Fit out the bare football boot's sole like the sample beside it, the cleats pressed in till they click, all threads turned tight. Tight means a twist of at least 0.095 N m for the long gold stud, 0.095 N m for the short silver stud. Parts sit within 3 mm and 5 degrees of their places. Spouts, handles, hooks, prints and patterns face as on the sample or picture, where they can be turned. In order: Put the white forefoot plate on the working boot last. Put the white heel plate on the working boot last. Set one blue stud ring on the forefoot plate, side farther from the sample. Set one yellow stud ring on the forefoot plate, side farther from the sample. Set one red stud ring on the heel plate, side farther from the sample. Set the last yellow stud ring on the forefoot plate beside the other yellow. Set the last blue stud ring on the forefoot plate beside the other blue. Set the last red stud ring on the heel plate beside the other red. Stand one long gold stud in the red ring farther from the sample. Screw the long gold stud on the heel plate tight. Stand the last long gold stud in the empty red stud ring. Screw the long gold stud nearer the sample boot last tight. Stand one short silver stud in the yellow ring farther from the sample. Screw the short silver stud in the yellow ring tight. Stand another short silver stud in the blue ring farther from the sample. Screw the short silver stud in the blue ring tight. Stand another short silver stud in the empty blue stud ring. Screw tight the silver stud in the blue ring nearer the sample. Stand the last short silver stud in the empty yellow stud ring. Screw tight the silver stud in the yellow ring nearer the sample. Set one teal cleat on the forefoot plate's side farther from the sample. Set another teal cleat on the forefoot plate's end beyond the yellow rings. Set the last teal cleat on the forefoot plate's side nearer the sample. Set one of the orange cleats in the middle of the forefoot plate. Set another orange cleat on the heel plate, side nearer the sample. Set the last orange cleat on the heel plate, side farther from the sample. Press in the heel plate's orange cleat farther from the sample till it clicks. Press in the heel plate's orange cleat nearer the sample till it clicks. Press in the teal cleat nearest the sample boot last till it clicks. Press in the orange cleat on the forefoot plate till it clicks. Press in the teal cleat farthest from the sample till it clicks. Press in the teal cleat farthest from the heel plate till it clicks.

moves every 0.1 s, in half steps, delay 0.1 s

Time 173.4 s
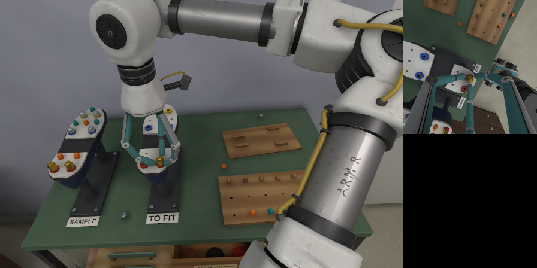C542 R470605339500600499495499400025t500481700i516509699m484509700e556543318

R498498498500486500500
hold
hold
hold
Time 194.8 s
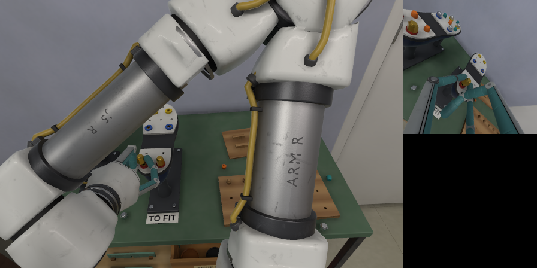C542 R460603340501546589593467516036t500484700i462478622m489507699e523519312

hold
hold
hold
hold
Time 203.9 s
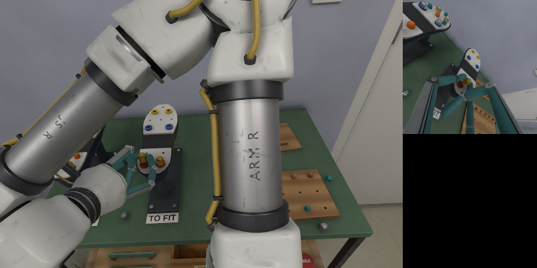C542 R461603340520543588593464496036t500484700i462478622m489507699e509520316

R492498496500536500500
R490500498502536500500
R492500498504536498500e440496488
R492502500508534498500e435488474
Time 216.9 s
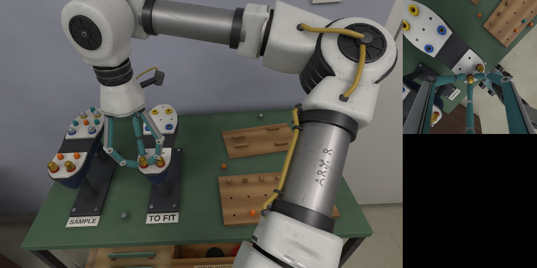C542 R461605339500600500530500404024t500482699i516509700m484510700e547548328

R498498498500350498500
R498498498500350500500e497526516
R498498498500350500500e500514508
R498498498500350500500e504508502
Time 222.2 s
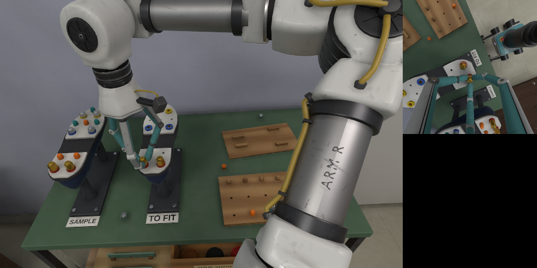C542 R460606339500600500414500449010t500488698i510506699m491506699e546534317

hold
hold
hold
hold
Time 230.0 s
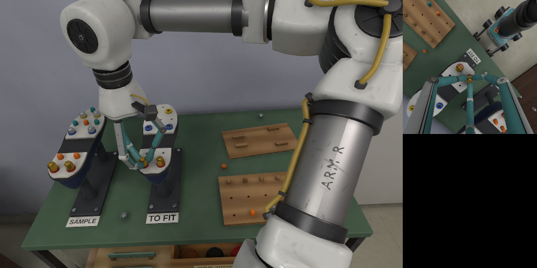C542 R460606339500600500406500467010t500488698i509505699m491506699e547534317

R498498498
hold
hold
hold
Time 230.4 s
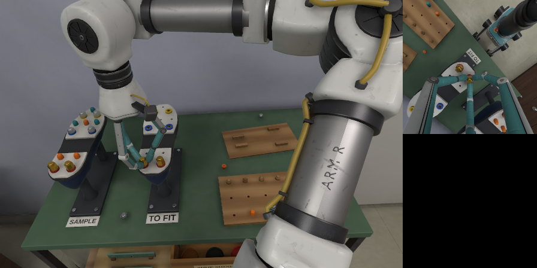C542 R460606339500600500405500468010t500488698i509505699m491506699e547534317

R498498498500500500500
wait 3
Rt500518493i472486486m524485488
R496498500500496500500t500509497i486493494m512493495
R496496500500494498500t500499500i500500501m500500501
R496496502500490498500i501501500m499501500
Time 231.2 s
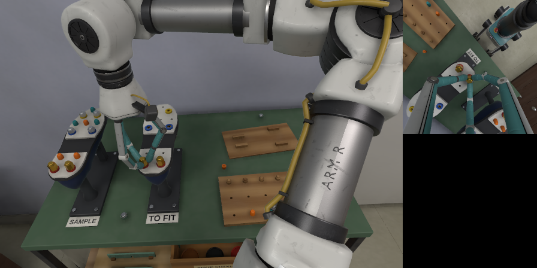C542 R460606339499600500406499467011t500487698i509506699m490506699e547534317

R498498500502484498500t500499500i501501500m499501500
R498498500502458500500t500499499i501501499m498501499
R498498498500426500500t500497500i501501500m497502500
R498498498500392500500i501501499
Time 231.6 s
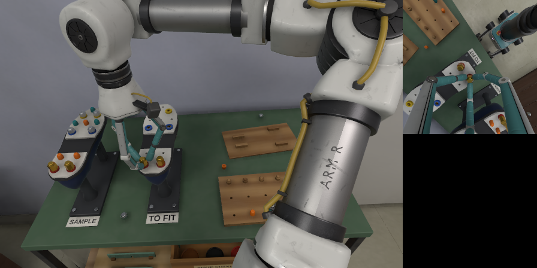C542 R460606339500600500411500454016t500485698i512508699m488507699e547535318

R498498500500370500500t500500501e509546532
R498498498500358500500t500502500i501500500
R498498498500352500500
R498498498500350500500e503546530
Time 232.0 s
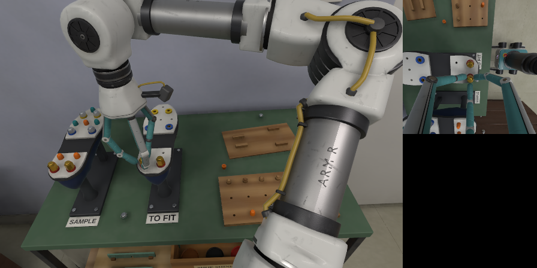C542 R460606339500600500461500408019t500485699i513509699m486509699e547541323

R498498498500350500500
R498498498500350500500
R498498498502350500500t500499500i502501500m499500500
R498498498502350500500t500498500m498501500e499544526
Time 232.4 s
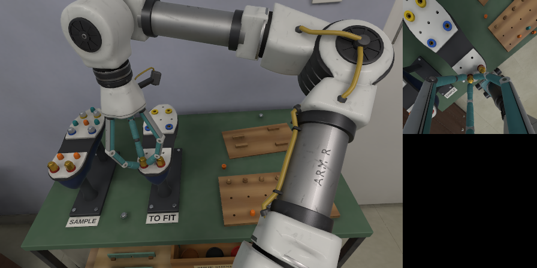C542 R460606339500600500541500409019t500485698i514509699m486509699e547548328

R498498498502350500500
R498498496500350500500t500499501e495534520
R498500498500350498500t500499501e502522510
R498500498500350500500e500512506
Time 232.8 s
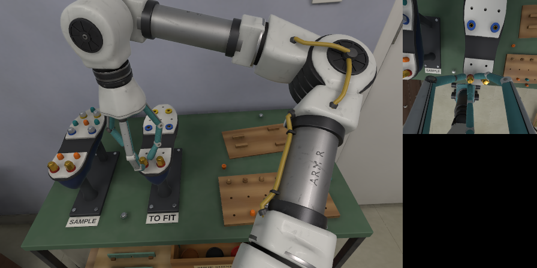C542 R460606339500600500595500468023t500483699i515509699m484510699e546554332

R498496498500350500500t500499500e504500498
R498496496500348500500
R498498498500350500500e504504500
R498498498500350500500e502510504
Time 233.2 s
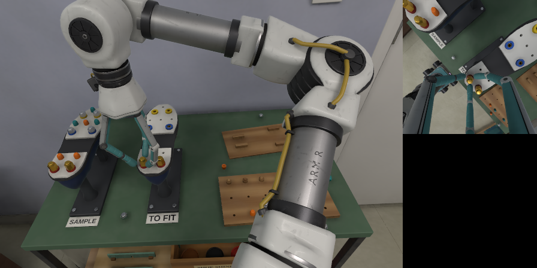C542 R460606339500600500588500548024t500482699i515509699m484510699e546555332

R498498498502350500500e506494494
R498498498502348500500e504504500
R498498498500348500500e504496496
R498498498500350500500e502510504
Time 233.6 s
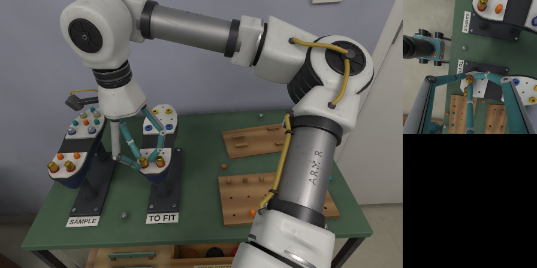C542 R460606339500600500524500597024t500482699i515509699m484510699e546555332

R498498498500352500500e504504500
R498498498500360500500e504508502
R498498498500374500500
R498498498500410500500
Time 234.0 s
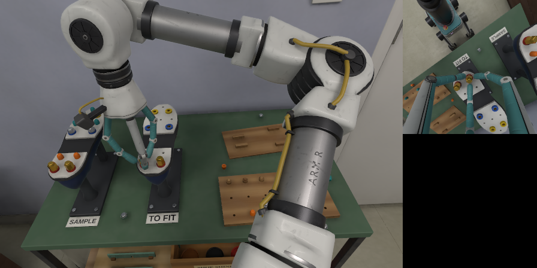C542 R460606339500600500447500585024t500482699i515509699m484510699e546555332

hold
R498498498
hold
hold
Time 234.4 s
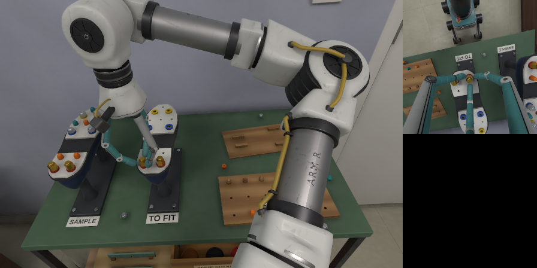C542 R460606339499600500424500565024t500482699i515509699m484510699e546557333

hold
R498498498500476500500e504506500
R498498498500454500500
R498498498500454500500
hold
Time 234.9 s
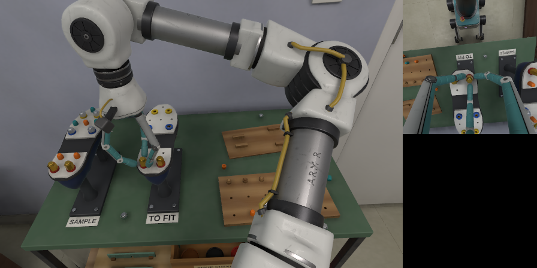C542 R460606339499600500416500554024t500482699i515509699m484510699e546557333

hold
hold
hold
hold
R498498498500504498500t500505500i496497500m503498500
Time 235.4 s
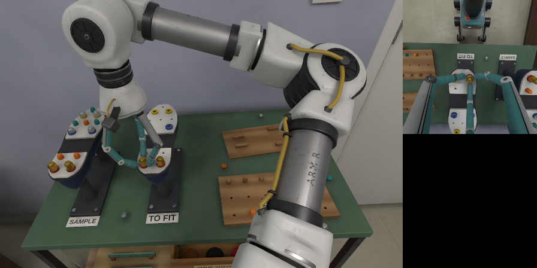C542 R460606339499600500412500547024t500482699i515509699m484510699e545558334

R498498496500506498500
R498498496500508500500t500505500i496497500m503498500
R498498496502514500500t500505500i496498500m503498500
R498498498502540500500t500499500i496498500m503498500
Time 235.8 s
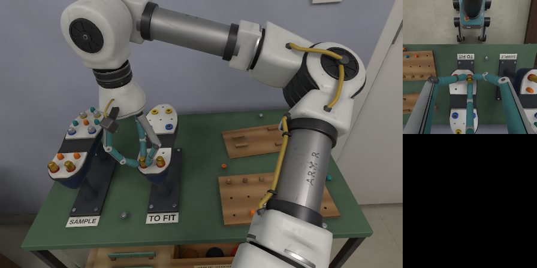C542 R460606339500600500413500550015t500486700i511507700m488507699e545558334

R496498498500572500500t500499500i500500499m503498501e508482488
R496498498500604500500t500506498i494497497m504497498
R498498498500626500500t500515495i484491493m515491493e513468478
R498496498500636500500t500518494i480489492m519489491
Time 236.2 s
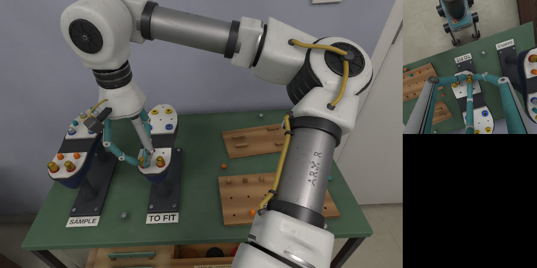C542 R460606339500600500439500579012t500487700i510506699m489506699e546556332

R498496498500642500500t500519493i478487490m521488490e511464474
R498496498500644500500t500520492i476486489m523486489
R498496498500646500500t500522491i473484487m526484487e511460470
R498496498502646500500
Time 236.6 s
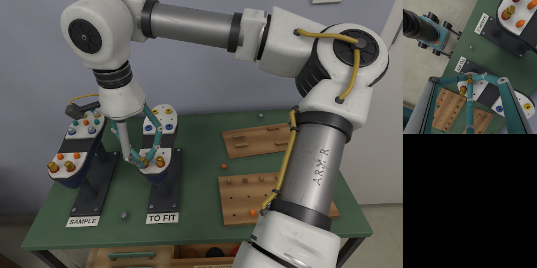C542 R460606339500600500512500599010t500489699i509506699m490506699e547550329

R498496498502644500500e507458468
R498496498500636500500
R498496498500620500500
R498496498500584500500e501478482
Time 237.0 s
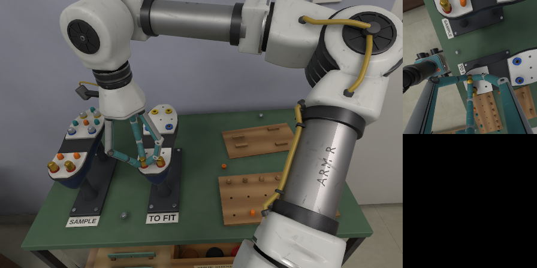C542 R460606339500600500572500569010t500489699i509506699m490507699e547543324

R498496498500548500500t500518493i477486489m522486489
Rt500515495i481489492m518489492
hold
hold
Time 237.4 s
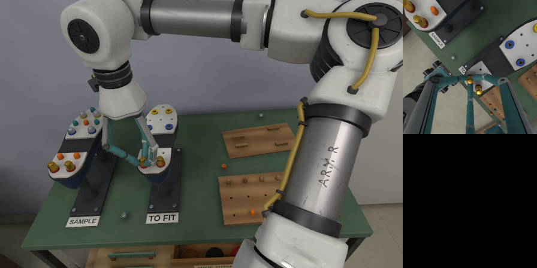C542 R461606339500600500593500538010t500489699i509506699m490507699e547539322

hold
R496496498500534500500
R496496498500570500500
R496496498500608500500e497470476
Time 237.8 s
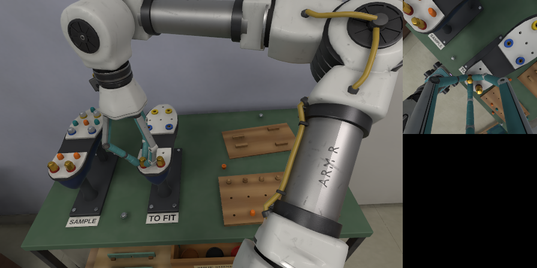C542 R460606339500600500595500531010t500489699i509506699m490507699e547539321

R496494498502628500500e503480482
R498494498502632500500
R498494498500622500500i480488491e504494492
R498494498500588500500t500516494i477486489m521486490
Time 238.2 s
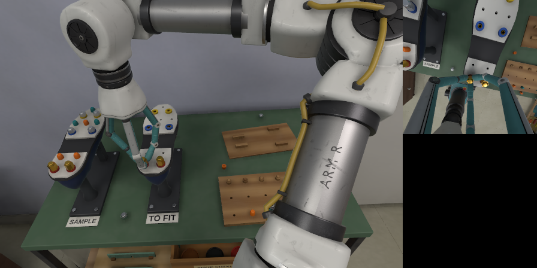C542 R460606339500600500594500465011t500489699i510506699m490508699e547535318

Rt500514495i479488491m518488492
Ri479489491
Rm517487492
Rt500516494i477489489m518486491
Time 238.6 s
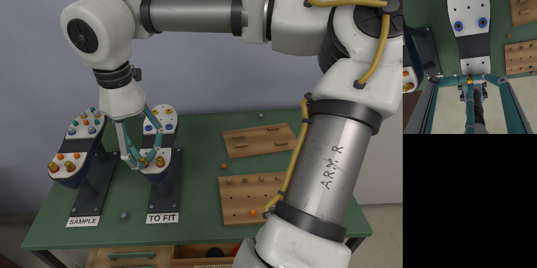C542 R461606339500600500579500439011t500489699i510506699m491508699e547534317

Rt500518493i474487488m521485490
Rt500520492i472486486m524483488
Rt500521491i470485485m525482487
R496492496
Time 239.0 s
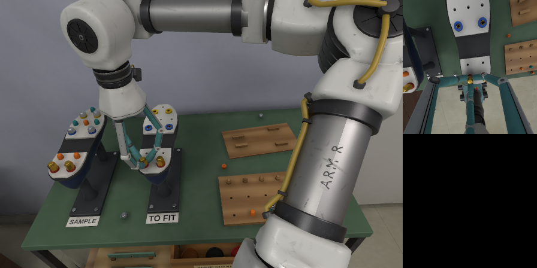C542 R461606339500600500579500439010t500489699i510506699m491508699e547534317

Rt500520492
Ri471486486
Rt500518493i474487488m522484489
Rt500520492i471486486m524482487
Ri470485485
hold
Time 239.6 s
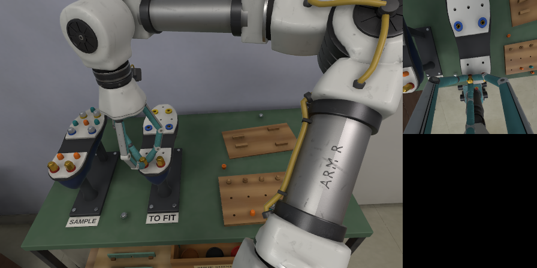C542 R460606339500600500579500439010t500489699i510506699m491508699e546534317

R496492498500514500500i470486485e504506504
R496492498500540500500e506514510
R496490498500568500500e506510506
R496490496500590500500e506506502
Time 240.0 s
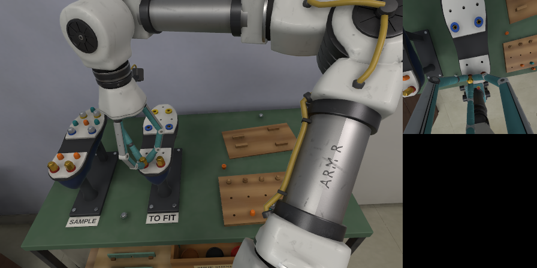C542 R460606339500600500572500431010t500489699i510506699m491508699e546534318

R496490496500600500500e504504500
R496490496500598500500
R496490496500580500500
R496490498500550500500i468489485m521480488
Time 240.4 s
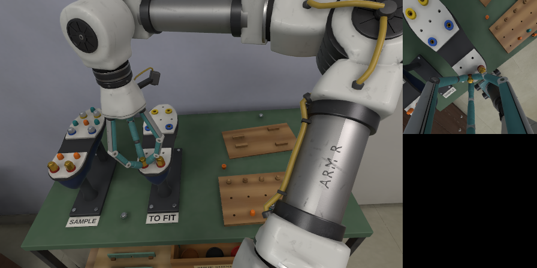C542 R460606339500600500529500404010t500489699i511504699m493509699e546535318

Ri467491485
Ri466492485m519479489
hold
R498490496502502500500i465492485m518478488
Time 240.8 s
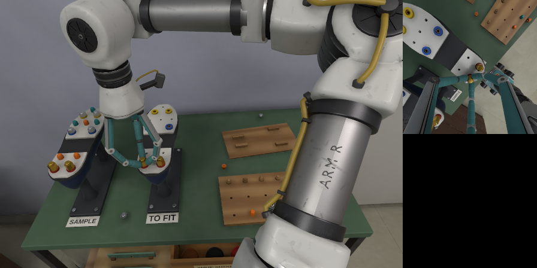C542 R460606339500600499514499401011t500489699i512504699m493509699e546534317

hold
Ri465493485m518477488
hold
R498492498500504500500
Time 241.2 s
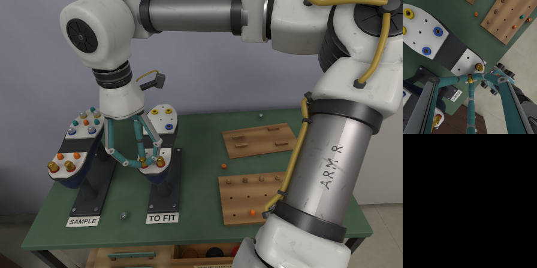C542 R460606339500600500513500401010t500489699i512505699m493509699e546533317

R496490498500518500500t501520492i464494484m518476488e506516512
R496490498500534500500e506516512
R496490498500548500500
R496490496500552500500
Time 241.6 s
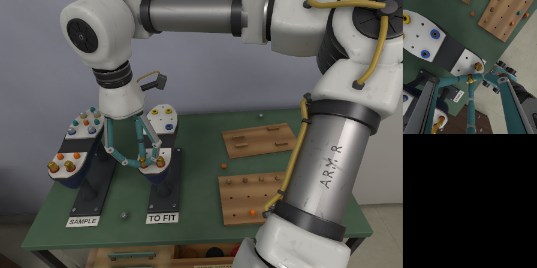C542 R460606339500600500503500400010t500489699i511505699m493509699e547535318

R496490496500540500500t501520492i463495484m517475488
hold
hold
Rt501520492i462496484m517474488
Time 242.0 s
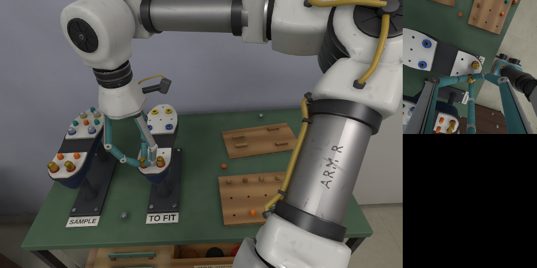C542 R460606339500600500483500401011t500489699i512505699m493509699e547534317

hold
hold
R498498496500500500500t501520492m516473488
Rt501520492
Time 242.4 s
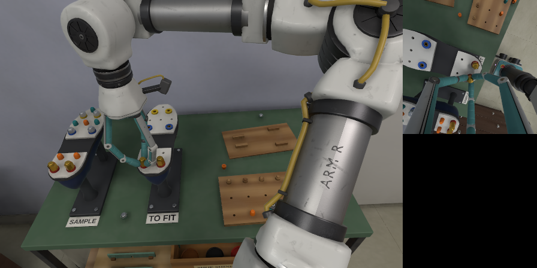C542 R460606339500600500483500402010t500489699i511505699m493508699e546534317

Rt501520492
Rt501520492i463497484
R498498498t502520492
Rt502520492
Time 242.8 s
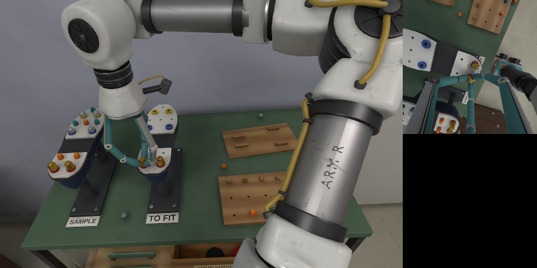C542 R460606339500600500483500401010t500489699i511505699m492508699e547534317

Rt502520492m516473488
Rt502520492
Rt501514495i474495490m513482492
Rt500504499i492499498m504494498
